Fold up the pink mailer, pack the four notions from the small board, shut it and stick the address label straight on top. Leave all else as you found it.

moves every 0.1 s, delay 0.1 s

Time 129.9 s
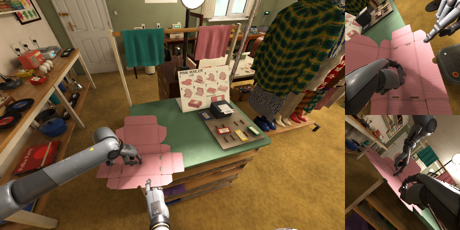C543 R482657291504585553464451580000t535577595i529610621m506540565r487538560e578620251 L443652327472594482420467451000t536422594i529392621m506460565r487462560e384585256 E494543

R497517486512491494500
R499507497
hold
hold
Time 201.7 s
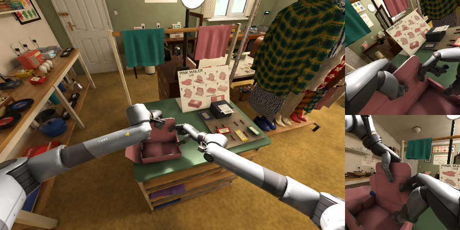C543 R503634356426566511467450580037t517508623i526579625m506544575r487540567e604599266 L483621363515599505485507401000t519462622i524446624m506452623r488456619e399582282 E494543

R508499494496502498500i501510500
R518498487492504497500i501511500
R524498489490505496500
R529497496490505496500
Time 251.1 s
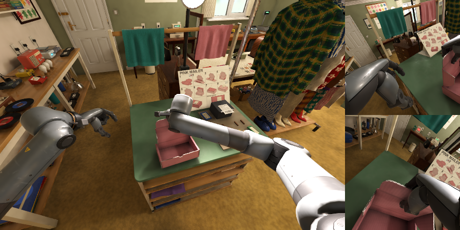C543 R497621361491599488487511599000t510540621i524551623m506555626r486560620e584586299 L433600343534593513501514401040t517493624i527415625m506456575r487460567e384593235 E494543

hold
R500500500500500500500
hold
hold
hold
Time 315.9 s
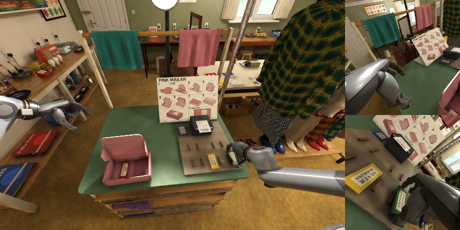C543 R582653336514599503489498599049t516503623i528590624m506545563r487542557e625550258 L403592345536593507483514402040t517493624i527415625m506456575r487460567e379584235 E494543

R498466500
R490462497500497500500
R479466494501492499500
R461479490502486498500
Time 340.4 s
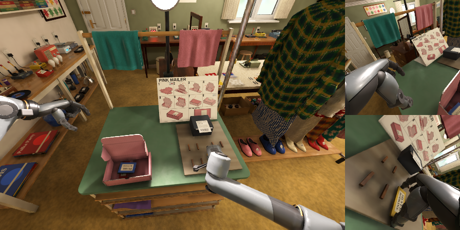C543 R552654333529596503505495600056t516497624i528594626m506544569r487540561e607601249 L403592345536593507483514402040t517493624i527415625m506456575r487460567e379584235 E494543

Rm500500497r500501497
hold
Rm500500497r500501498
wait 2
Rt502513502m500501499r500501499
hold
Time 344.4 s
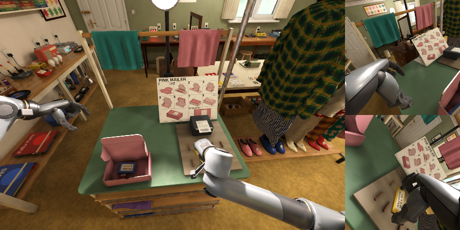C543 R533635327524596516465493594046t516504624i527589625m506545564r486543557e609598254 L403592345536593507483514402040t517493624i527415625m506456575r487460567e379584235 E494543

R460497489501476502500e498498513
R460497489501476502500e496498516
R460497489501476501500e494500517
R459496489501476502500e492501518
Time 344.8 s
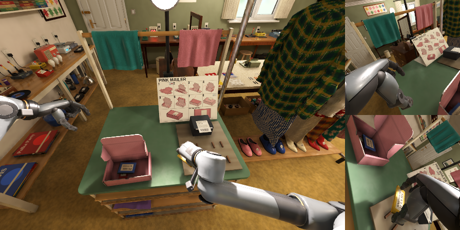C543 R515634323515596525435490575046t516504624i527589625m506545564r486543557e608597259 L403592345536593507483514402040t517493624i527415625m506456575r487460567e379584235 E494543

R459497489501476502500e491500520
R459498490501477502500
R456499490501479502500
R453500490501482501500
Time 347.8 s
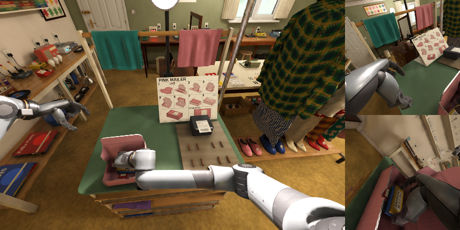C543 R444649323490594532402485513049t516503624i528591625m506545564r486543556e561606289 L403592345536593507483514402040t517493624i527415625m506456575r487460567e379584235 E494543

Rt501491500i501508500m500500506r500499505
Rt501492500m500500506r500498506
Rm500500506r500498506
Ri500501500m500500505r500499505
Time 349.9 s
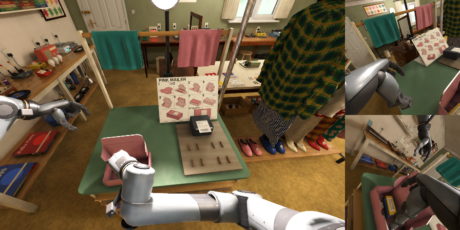C543 R450621306486596523430474567063t517492623i528600625m506544575r487540566e556618272 L403592345536593507483514402040t517493624i527415625m506456575r487460567e379584235 E494543

R491475506495525509500e463500492
R486473517498520507500e469488518
R482470531503512505500e476476542
R479467542506507503500e482465554
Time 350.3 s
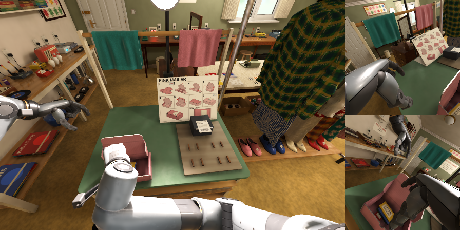C543 R446611309482596522462472588063t517492623i528600625m506544575r487540566e542617271 L403592345536593507483514402040t517493624i527415625m506456575r487460567e379584235 E494543

R479466546507506502500e484459553
R480467543507505502500e487459545
R483472536506504503500e488467530
R488481524504503502500
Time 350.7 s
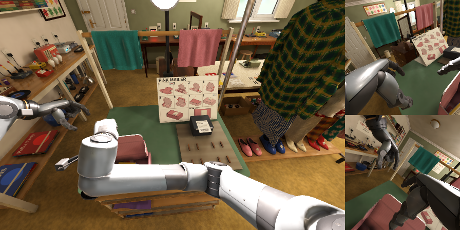C543 R437596328481593533472463589063t517492623i528600625m506544575r487540566e534601292 L403592345536593507483514402040t517493624i527415625m506456575r487460567e379584235 E494543

R495492511
hold
hold
hold
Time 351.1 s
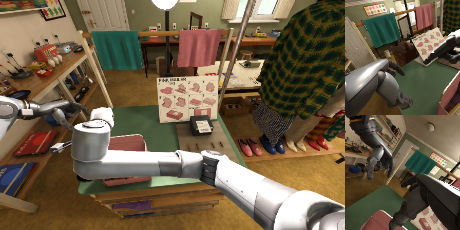C543 R434592335481591537475459588063t517492623i528600625m506544575r487540566e532596296 L403592345536593507483514402040t517493624i527415625m506456575r487460567e379584235 E494543

Rm500500501
Rt500499500i500502500m500501512r500499505
Rt500497499i500504499m500512532r500501524
Rt500495499i501505499m500540546r499527549
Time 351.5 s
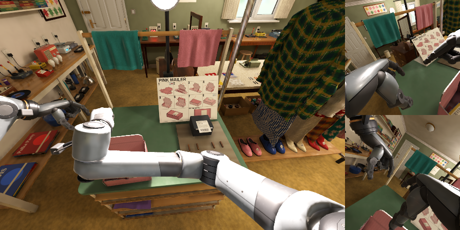C543 R434592335481591537475459588064t517492623i529602625m506543582r487539569e532596295 L403592345536593507483514402040t517493624i527415625m506456575r487460567e379584235 E494543

Rm500560537r496554549
Ri500503499m500552517r495564529
Rm500524502r497538508
Rm500510499r498517498
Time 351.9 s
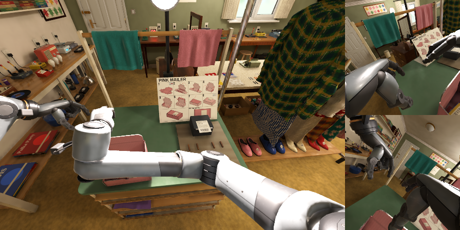C543 R434592335481591537475459588096t516488622i529605624m506602625r483595623e532596295 L403592345536593507483514402040t517493624i527415625m506456575r487460567e379584235 E494543

Rr499508498
R500502498498501499500t500505501i499494501m500495500r500499499e498497502 L500514497498505498500
R499506496494503496500t500510502i499489501m500489500r501490499e494491505 L499539493494515496500
R498509494491504494500t500513502i499489501m500489500e490486507 L498558490491521494500
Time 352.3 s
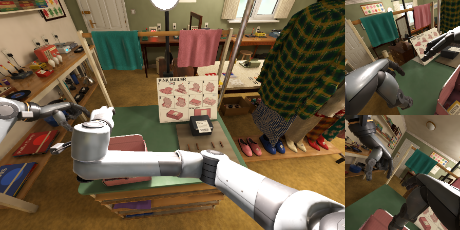C543 R434592334482592535476462589095t517490623i529602625m506602625r482603621e531595296 L403597344538593502478511403040t517493624i527415625m506456575r487460567e379585235 E494543

R498511494490504493500t500514501i499488500m500489500r501489500e489485507 L498563489490523492500
R499511495490504493500t500511500i499489500m500488500r501488500e490487506 L500564488490524492500
R500510496492504494500t500509500i499489500m500488500r501487500e492490504 L501562488491524493500
R501508497495502497500t500510500i499489500m500488500r501488500e496493503 L506554490492520495500
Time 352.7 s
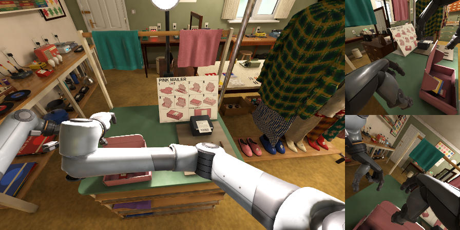C543 R434597331494597522479477595065t517506624i527587625m506587625r484586621e528590299 L403624338544586474446503416040t517493624i527415625m506456575r487460567e383590243 E494543

R500509499t500510500i499489500m500488500r501488500e501496503 L515541493495513497500
R500509500t500509500i499488500m500488500r501488500e504496504 L523528496498506499500
R501508500t500509500i499495500m500494500r500495500e504496505 L528520497
R501508500t500510500i499494500m500494500r500495500e504496505 L528515497
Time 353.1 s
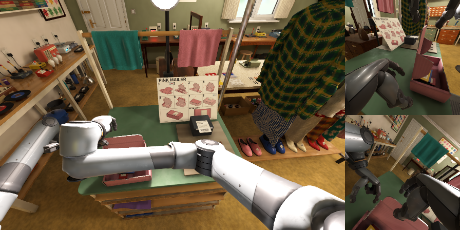C543 R433601331496598519479480596040t517516624i526573625m506573625r485572621e527588300 L410641335543582461433500426040t517493624i527415625m506456575r487460567e388594251 E494543

R500509500t500501499i500497499m500498499e503497504 L527514496
R500509500t501505499i499492499m500495499e502498502 L523510496
R500509501t500501500i500499500m500499500e502500501 L517507494
R500508501t500507499i500498500m500499500 L510503495
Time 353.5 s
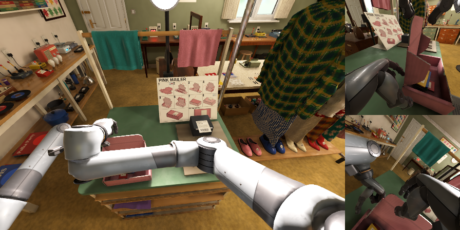C543 R434605331496598519479480596028t517523623i525567624m506568624r485569621e529586302 L421646333542582461433500426040t517493624i527415625m506456575r487460567e391599248 E494543

R500507500t500501500i500502500
R500505500t500501500i500501500
hold
hold
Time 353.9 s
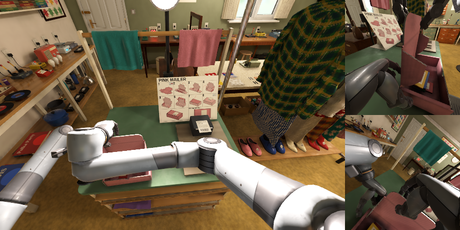C543 R434608331496598519479480596026t517525623i525568624m506568624r486568621e530587301 L422646332542582462433500426040t517493624i527415625m506456575r487460567e391599246 E494543

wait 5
Rt500505500i500496500m500496500r500495500
hold
Ri500496500m500496500r500495500
Rt500504500i500496500m500496500r500495500
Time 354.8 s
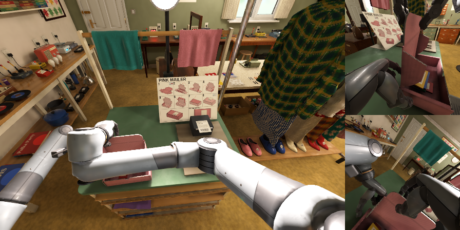C543 R434608331495598519479480596020t517528624i525566625m506565624r486565621e530587301 L422646332542582462433500426040t517493624i527415625m506456575r487460567e391599246 E494543

Rt500504500i500496500m500496500r500495500
Rt500504500i500495500m500496500r500495500
Rt500504500i500495500m500496500r500495500
Rt500504500i500495500m500496500r500495500
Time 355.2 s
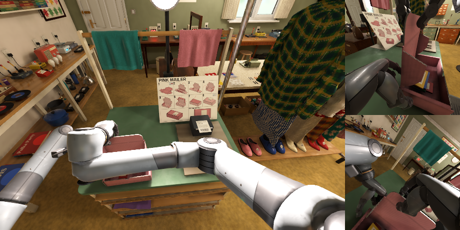C543 R434608331495598519479480596011t517533624i525561625m506561624r486559621e530587301 L422646332542582462433500426040t517493624i527415625m506456575r487460567e391599246 E494543

Rt500504500i500495500m500495500r500495500
Rt500504500i500495500m500495500r500495500
Rt500504500i499495500m500495500
Rt500501500i500499500m500501500r500497500
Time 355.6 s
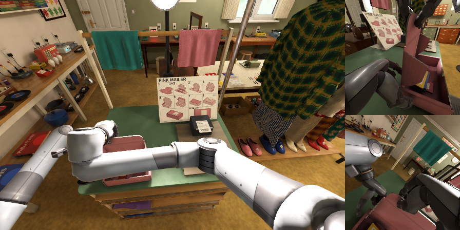C543 R434608331495598519479480596002t517537624i524556625m506555624r487553621e530587301 L422646332542582462433500426040t517493624i527415625m506456575r487460567e391599246 E494543

Rt501510497i500495498m500499499r500498499
Rt502520492i499490495m500496497r500497498
Rt503526488i499486493m500494497r500495498
Rt503524489r500496498
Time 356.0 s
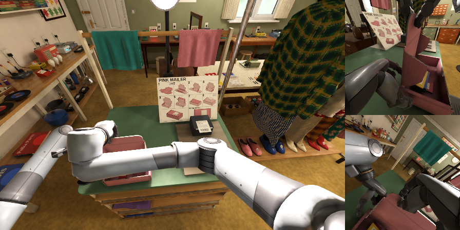C543 R434608331495598519479480596000t517539623i524554625m506554624r487552621e530587301 L422646332542582462433500426040t517493624i527415625m506456575r487460567e391599246 E494543

Rt503524489i499485493m500494497
hold
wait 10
R501501495508501501500
R502503490515502503500
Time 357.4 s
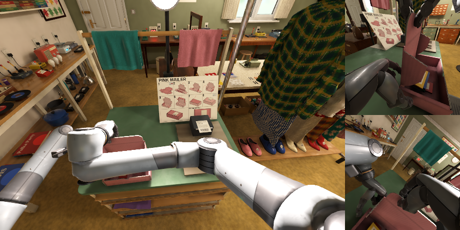C543 R434608331496598519479480596000t517540623i524554624m506554624r487552621e530587301 L422646332542582462433500426040t517493624i527415625m506456575r487460567e391599246 E494543

R502504488518502504500
R502505490518501504500
R501506491518501504500
R501507492518501504500e500499500
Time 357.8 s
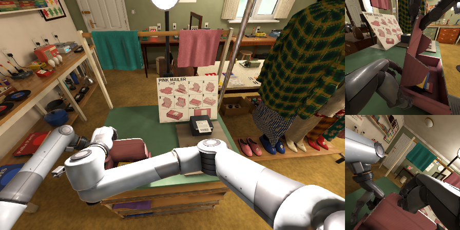C543 R434609328491590543482456588000t517540623i524554624m506554624r487553621e531589301 L422646332542582462433500426040t517493624i527415625m506456575r487460567e391599247 E494543

R501508493518500503500 Li500501500
R501509494519500503500
R501510494518501504500t504522490m500493497
R501511495518501504500
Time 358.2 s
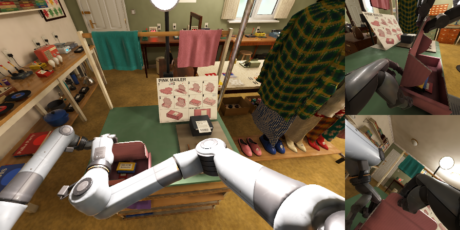C543 R434610325487574566485433573000t517541623i524555625m506555624r487554621e531589301 L422646332542582462433500426040t517492624i527415625m506456575r487460567e391599247 E494543

R501512496518500504500
R501513497518500504500t504521491i499483493m500491496r501492497e496513490
R500514499518501503500e497518485
R500515500517501503500e496517484
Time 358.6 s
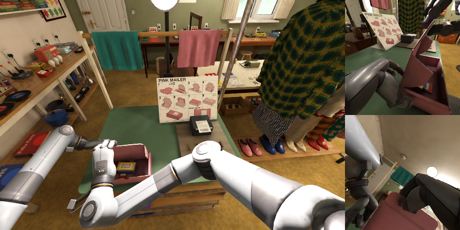C543 R434611323483552584490415551000t517542622i524556625m506556624r487555622e528591299 L422646332542582462433500426040t517492624i527415625m506456575r487460567e391599247 E494543

R500515501517500504500t503522490m500492496r501494497e496515484
R500515502516500503500e496514484
R500512503511500502500e498511488
Re500508493 Li500502501
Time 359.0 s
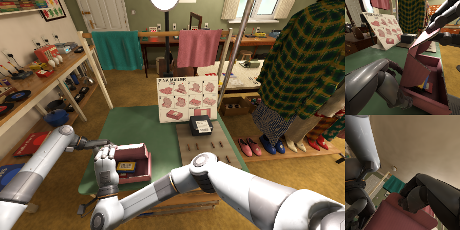C543 R434614321482528594495404527000t516542622i524556625m506556624r487556622e526597292 L422646332542582462433500426040t517492624i527415625m506456575r487460567e391599247 E494543

hold
R500504503500500500500
hold
hold
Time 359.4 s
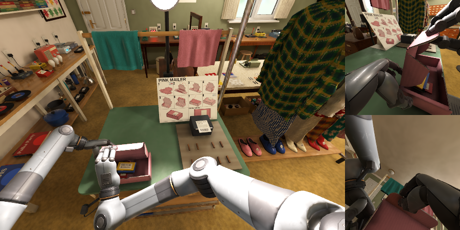C543 R434615321481523595495403523000t516542622i524555625m506556624r487556622e527599291 L422646332542582462433500426040t517492624i527415626m506456575r487460567e391599247 E494543

R500500501500500500500 Li500502499
hold
Rt504522490i499484493m500492497r500495498
hold
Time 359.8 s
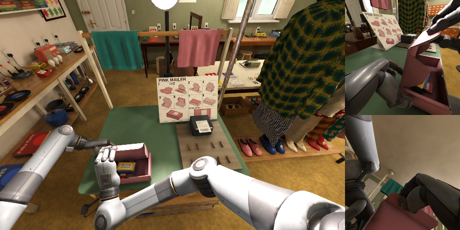C543 R435614321481523596495403522000t516542622i524555625m506555624r487555622e527599290 L422646332542582462433500426040t517492624i527416625m506456575r487460567e391599246 E494543

R500500500500500500500 Li500501500
hold
hold
hold
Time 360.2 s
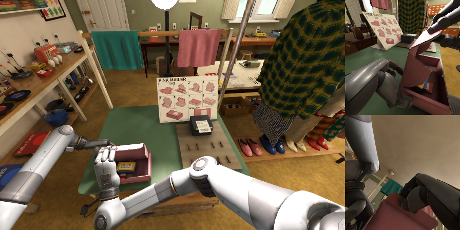C543 R435614320481522596495403522000t516542622i524555625m506555625r487555622e527599291 L422646332542582462433500426040t517492624i527416625m506456575r487460567e391599246 E494543

R500500500
hold
Li500500501
hold
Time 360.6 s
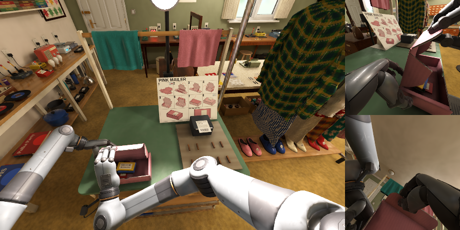C543 R435614320481523596495403522000t516542622i524555625m506555625r487556622e527599291 L422646332542582462433500426040t517492624i527415625m506456575r487460567e391599246 E494543

hold
Rt502513495i499491497m500495498r500497499
Rt500501500i500499500m500499500r500499500 Li500500499
Rt500499500i500501500m500501500r500501500
Rt500498500i500501500m500501500r500501500
Ri500501499m500502499r500502499
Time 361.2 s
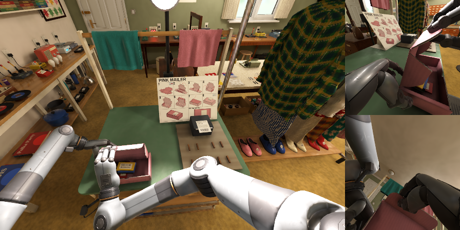C543 R435614320481523596495403522001t516540623i524558626m506557625r487557622e527599291 L422646332542582462433500426040t517492624i527415625m506456575r487460567e391599246 E494543

Rt500497500i500502499m500502499r500502499
Rt500491500i501508499m500508499r499508499
Rt500485501i501514499m500514500r499514500
Rt500481501i502520498m500517499r498518499
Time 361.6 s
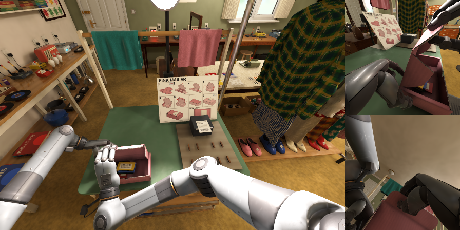C543 R435614320481523596495403522011t516535623i525563625m506563624r486563621e527599290 L422646332542582462433500426040t517492624i527415625m506456575r487460567e391599246 E494543

Rt501480501i502523498m500517500r499516499
Rt501483500i502518499m500514500r499513500
Ri501507501
Ri500499502
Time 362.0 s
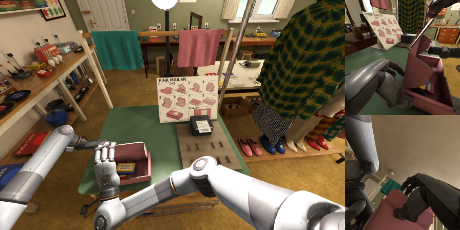C543 R435614320481523596495403522056t517513624i527588623m506583624r484582621e527599290 L422646332542582462433500426040t517492624i527415625m506456575r487460567e391599246 E494543

Rm500501500
hold
Ri500498500
R500500501i500499500
R500500503499500500500
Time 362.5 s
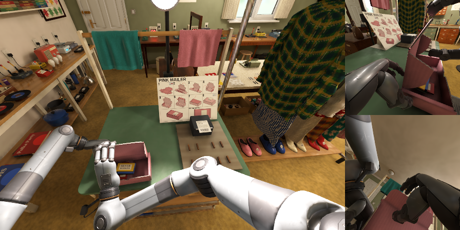C543 R435614320481523596495403522059t517509623i527585625m506585624r484584621e527599290 L422646332542582462433500426040t517492624i527415625m506456575r487460567e391599246 E494543

R500498504497500500500e505505498
R501494503493500499500
R501492502488499498500
R501491501483497497500
